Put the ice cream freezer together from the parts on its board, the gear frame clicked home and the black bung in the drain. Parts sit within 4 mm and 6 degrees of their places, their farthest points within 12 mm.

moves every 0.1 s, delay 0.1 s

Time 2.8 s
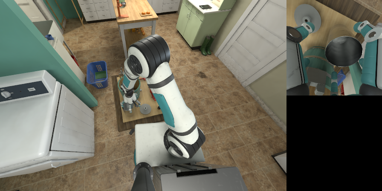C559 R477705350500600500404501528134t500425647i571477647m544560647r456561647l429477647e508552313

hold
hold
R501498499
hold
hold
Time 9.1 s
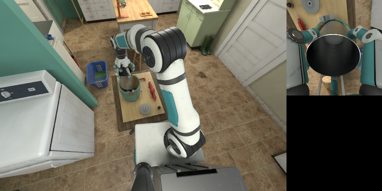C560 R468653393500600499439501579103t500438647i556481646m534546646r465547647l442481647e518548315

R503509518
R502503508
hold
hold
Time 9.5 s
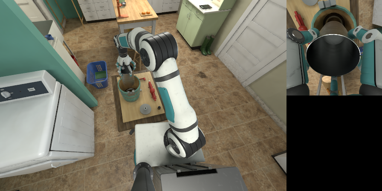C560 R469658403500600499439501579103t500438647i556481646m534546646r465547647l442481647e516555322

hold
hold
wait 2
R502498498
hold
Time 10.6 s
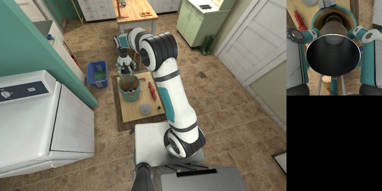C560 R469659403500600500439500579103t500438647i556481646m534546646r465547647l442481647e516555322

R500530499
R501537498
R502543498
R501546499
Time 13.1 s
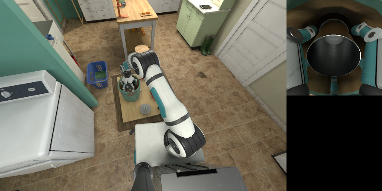C560 R468712402500600500437500578121t500431647i565479647m540556647r460555647l435479647e507581337

R501473499
R501465499
R501461499
R501463499
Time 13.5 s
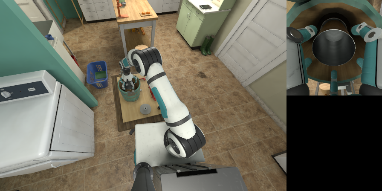C560 R468702402500600500437500578121t500431647i565479647m540556647r460555647l435479647e509574334

R501471499
R501481499
R501491499
hold
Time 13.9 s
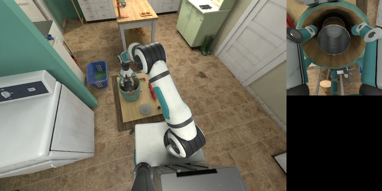C559 R468689402500600500437500578121t500431647i565479647m540556647r460555647l435479647e511567330

hold
hold
B500498502
B500493506
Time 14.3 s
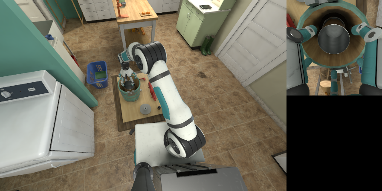C560 R468689402500600500437500578121t500431647i565479647m540556647r460555647l435479647e511567330

R502498499 B499486511
B499479517
B499472523
B499465528
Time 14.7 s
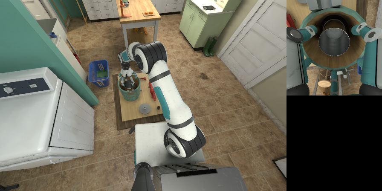C559 R469689402500600500437500578121t500431647i565479647m540556647r460555647l435479647e511567330

B499459533
B499454538
B499449542
B499444546
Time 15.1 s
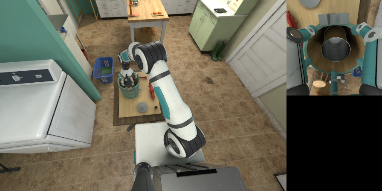C559 R469689402500600500437500578121t500431647i565479647m540556647r460555647l435479647e510567331

B499440549
B500436552
B500433555
B500431557
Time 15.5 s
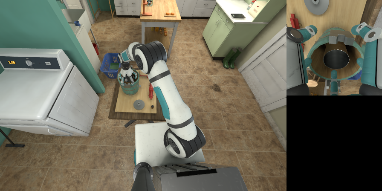C559 R469689403500600500437500578121t500431647i565479647m540556647r460555647l435479647e509567331

B500430558
B500429559
B499428559
B499428559
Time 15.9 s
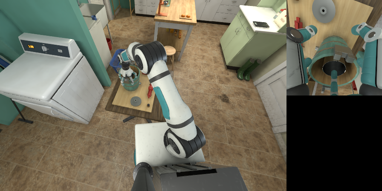C559 R468689403500600500437500578121t500431647i565479647m540556647r460555647l435479647e509567331

B500429558
B500431556
B500434554
B500438552
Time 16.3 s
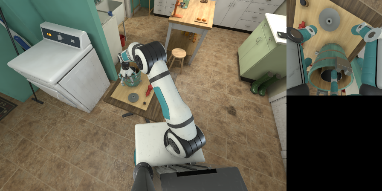C559 R468689403500600500437500578121t500431647i565479647m540556647r460555647l435479647e508567331

B499441549
B499445545
B499450541
B499455537
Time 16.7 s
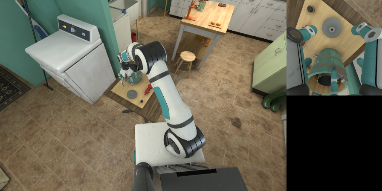C559 R468689403500600500437500578121t500431647i565479647m540556647r460555647l435479647e509567331

B499461532
B499467527
B499474522
B499481516
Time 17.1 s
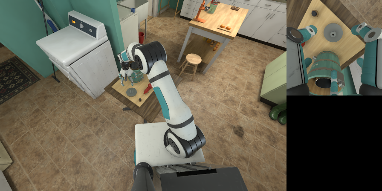C560 R468689402500600500437500578121t500431647i565479647m540556647r460555647l435479647e509567331

B499488510
B500494505
B502496504
B505492508
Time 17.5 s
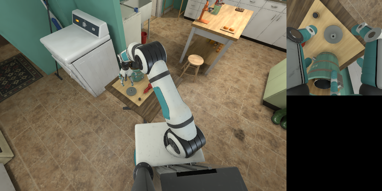C559 R468689403500600500437500578121t500431647i565479647m540556647r460555647l435479647e510567330

B509485515
B513478523
B518471529
B522466535
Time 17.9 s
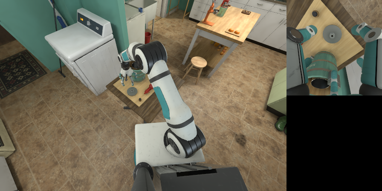C559 R469689403500600500437500578121t500431647i565479647m540556647r460555647l435479647e511567330

B525461541
B529456546
B532452551
B534449555
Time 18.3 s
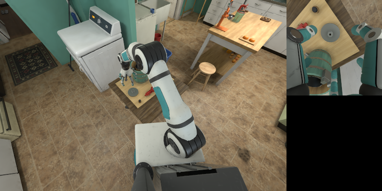C559 R469689403500600500437500578121t500431647i565479647m540556647r460555647l435479647e510567330

B536446557
B538443560
B539442562
B539441562
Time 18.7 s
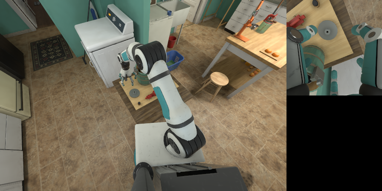C559 R468689403500600500437500578121t500431647i565479647m540556647r460555647l435479647e510567329

B539442562
B539443561
B538444559
B536446557
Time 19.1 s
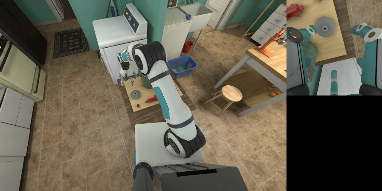C559 R468689403500600500437500578121t500431647i565479647m540556647r460555647l435479647e509567329

B534449554
B531453550
B528458545
B524463540
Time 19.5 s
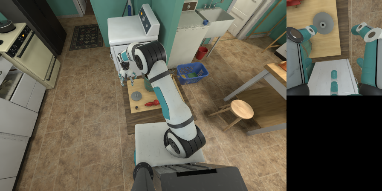C560 R468689402500600500437500578121t500431647i565479647m540556647r460555647l435479647e509567329

B520468534
B516473528
B513479521
B509486514
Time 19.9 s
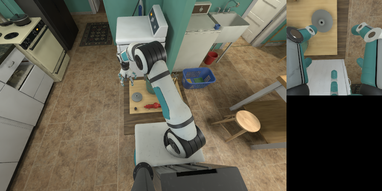C560 R468689402500600500437500578121t500431647i565479647m540556647r460555647l435479647e510567329

B504493507
hold
hold
hold
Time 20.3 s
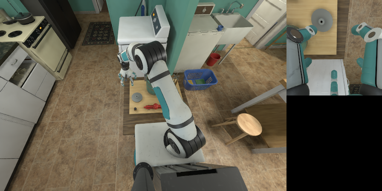C560 R468689402500600500437500578121t500431647i565479647m540556647r460555647l435479647e511567330

hold
R504499500t500501500
R510499502500501500500t500505500i496501500m498497500r502497500l503501500
R518498504500502500500t500508500i493502500m496494500r504495500l507502500
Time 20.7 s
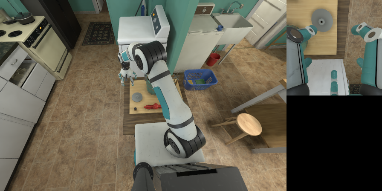C560 R469689403500600500437500578121t500432647i565479647m540556647r460555647l435479647e511567330

R531498508500503500500t500510500i490503500m494492500r506492500l510503500
R543499511500504500500t500508500i490504500m493491500r507491500l511504500
R550499513500506500500t500506500i489504500m493491500r507491500l511504500
R551498514500507500500t500504500i489504500m493490500r507491500l511504500
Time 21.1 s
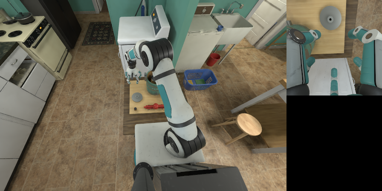C560 R484689407500600500441500581099t500443647i555482647m534547647r466547647l446482647e517565332

R552498515500507500500t500505500i489504500m493490500r507491500l511504500
R552499515500508500500t500507500i489504500m493490500r507490500l511504500
R552499514500509500500t500509500i489503500m493490500r507490500l511504500
R552499514501509500500t500510500i488503500m493491500r507490500l511503500
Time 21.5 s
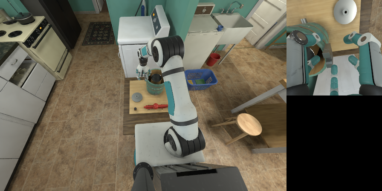C560 R506688414499600499452500587076t500450647i542487647m525535647r474536647l459487647e527564335

R552498514501509499500t500511500i488503500m493491500r507490500l511503500
R552498514500510499500t500511500i495502500m497496500r503495500l505501500
R551499515500510500500t500511500i495502500m497496500r503496500l505502500
R551499515500510500500t500503499i495502499m497496499r503496499l505502499
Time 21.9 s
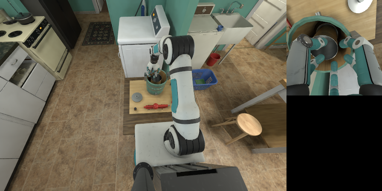C560 R528688421500600500465500594052t500463647i531490647m519527647r481526647l469490647e537565338

R552498515500510500500t500507497i487504495m492488495r508489495l514505495
R552499514500510500500t500503500i499500500m500499500r501500500l501500500
R552499514500510499500t500506499i495502498m497496498r503496498l505501498
R552499514501510499500t500498501i506498502m504505502r497505502l494498502
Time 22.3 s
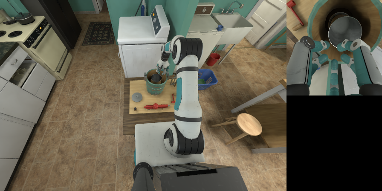C560 R550688427499600499479500598038t500470646i524492645m515520645r485521645l476492645e548569341

R551498514501509500500t500499500i503499501m502502501r498502501l497499501
R551499514500509500500t500499501i505498502m503504502r497504502l495499502
R551500515500508499500
R551501515500507499500
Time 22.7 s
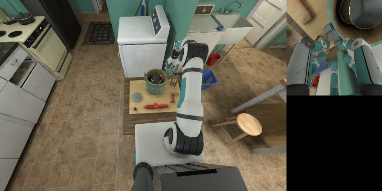C560 R572688434499600499493500600043t500470646i527491646m517523646r483523646l473491646e558576345

R548506513501507500500i501500500
R542512511501507500500
R527516507500505500500
R512516503500503499500
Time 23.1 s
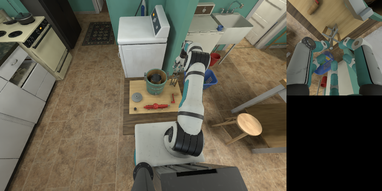C560 R592692440499600500504500600044t500470647i529491647m518524647r483524647l472491647e568589348

R504510500
hold
hold
hold
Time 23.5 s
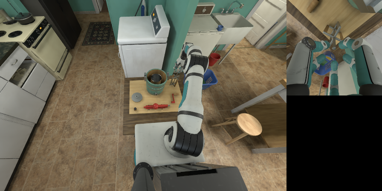C560 R594696441500600500505500600044t500470647i529491647m518524647r483524647l472491647e570595349

hold
hold
R498499499
hold
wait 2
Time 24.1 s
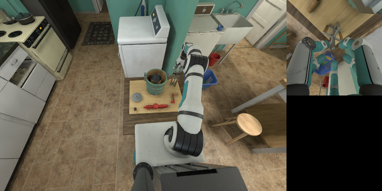C560 R593696441500600500505500600044t500470647i529491647m518524647r483524647l472491647e569595349

R499507498t500504500i497501500m498497500r502497500l504501500
R499517497t500505500i494502500m497496500r503495500l505501500
R499525498501500501500t500505500i495502500m497496500r503495500l505501500
R500527499t500505500i495502500m497496500r503495500l505502500
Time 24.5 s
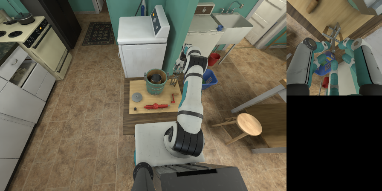C560 R593700440500600500505500600038t500473647i526491647m516522647r484522647l474492647e569597350

R500525498t500505500i495502500m497496500r504495500l505502500
R500519498t500505500i495501500m497496500r504495500l505502500
R500510498t500505500i495501500m496495500r504495500l506502500
Rt500505500i495502500m496495500r504495500l506502500
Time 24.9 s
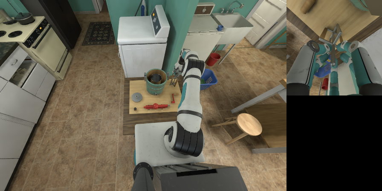C560 R593710440499600500505500600026t500479647i520494647m513518647r488516647l480494647e570604351

R500499499t500505500i495502500m496495500r504495500l506502500
Rt500505500i495502500m496495499r504495499l506502499
Rt500505500i494502500m496495499r504494499l506502499
Rt500505499i494502499m496495499r503496499l502500499
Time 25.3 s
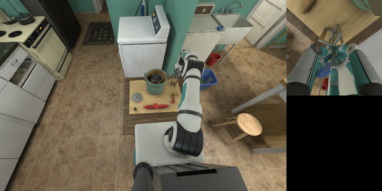C560 R593711440499600501505500600013t500485647i515495647m509512647r492511647l486496647e570604351

Rt500505500i494502499m497496500r500499499
Rt500501500i494502500m497495500
Rt500500499i493502501m500499499
Rt500503498i492503500m498497498r502498498
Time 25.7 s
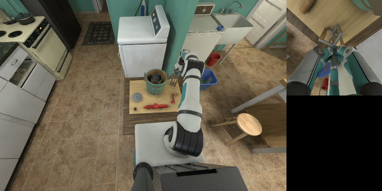C560 R593711440499600501505500600008t500489648i511497648m506509648r492510647l487496647e570604351

Rt500510495i489504492m493490493r508491494l510504494
Rt500516492i481506484m488482487r513483488l519506488
Rt500519488i475507478m485478481r516479482l524508483
Ri477506481m485479482
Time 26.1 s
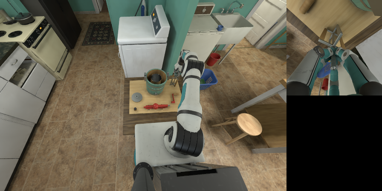C560 R593712440499600500505500600004t500490647i508499648m505508647r493509647l488496646e570604351

Rm485480482r515480483
Ri478505483
R500497499l522508484
hold
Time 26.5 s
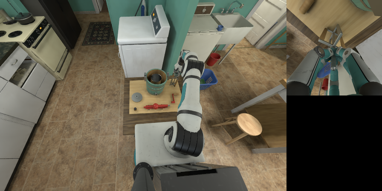C560 R593712440499600500505500600004t500491646i508499647m505507647r493509647l489496646e570604351

R500497499
hold
hold
hold
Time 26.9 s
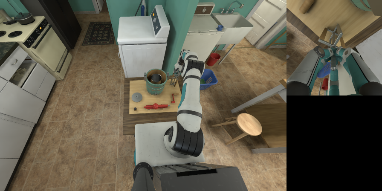C560 R593711440499600500505500600004t500491646i508499647m505507647r494509647l489496646e570604351

R500489498i478504484m484480482l522509484
R500478498
R500463499500501500500
R500453498
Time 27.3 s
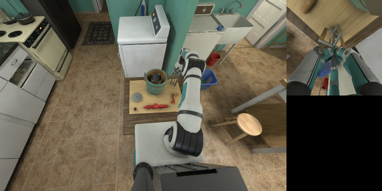C560 R593707440499600501505499600004t500491646i508498647m505507647r494509647l489496646e570601350

R500446498500502500500
R500444498500503500500t500518488i478503485r514479483
R500444499500503500500
R500444499499503500500
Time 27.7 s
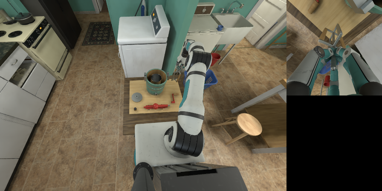C560 R593686440499600501508499600004t500491646i508498647m505507647r493509647l489496646e569587347

R500444499499504500500
R499445498500505500500
R492447496500506500500i479503486m483481482
R482450493500506500500
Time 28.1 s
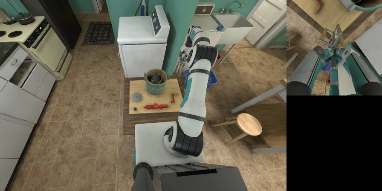C560 R593662440500600501514500599003t500491646i508498647m505507647r493509647l489496646e568577343

R468462490500507500500
R456475487500507501500
R450487485500506501500
R448494485500505500500
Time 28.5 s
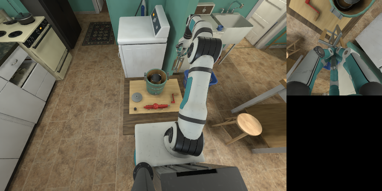C560 R580646437499600501524499597003t500491646i508498647m504507647r493509647l489496646e561565337

R448498485500505500500
R448499485500505500500
R449501485500505501500t500519488i480503487
R450506485500505501500
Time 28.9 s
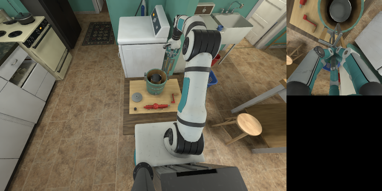C560 R558645431500600501532499595003t500491646i507498647m504507647r493509647l488496646e552556331

R458517487499504501500
R468526490500504500500
R482528494500503500500
R493521497500502501500
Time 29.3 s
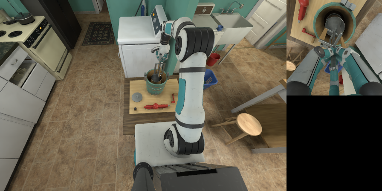C560 R539652426500600501538499592003t500491647i508498647m504507647r493509647l489496646e545554329

R500510498
Rt499519487i481502487m482481481l522510484
hold
R501498499
